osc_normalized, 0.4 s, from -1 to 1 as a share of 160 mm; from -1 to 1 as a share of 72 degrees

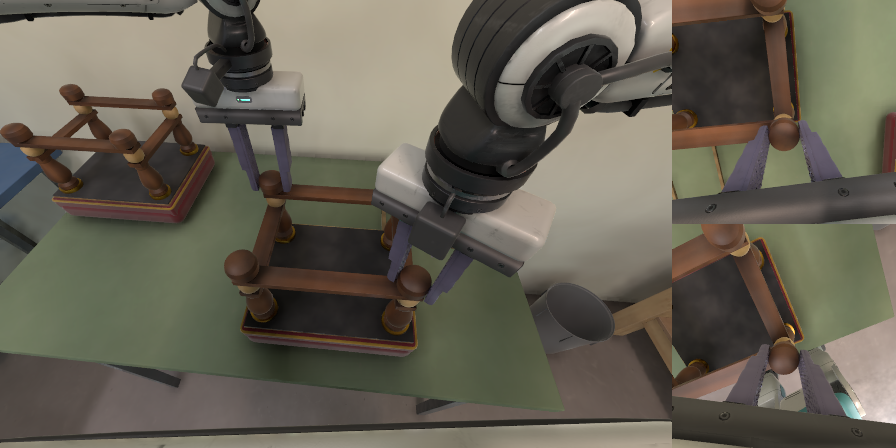R 299 -104 225, 0 0 -100, -62 -78 0, 40. L 484 96 224, 0 0 -100, 7 100 0, 40. Base. Camera 145 -2 540, 62 -2 -79, -3 -100 0

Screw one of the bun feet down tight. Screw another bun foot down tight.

[0.000, 0.000, 0.000, -0.001, 0.000, -0.710, 0.52, 0.000, 0.001, -0.002, 0.004, 0.003, -0.711, 0.52, 0.000, 0.000, 0.000]
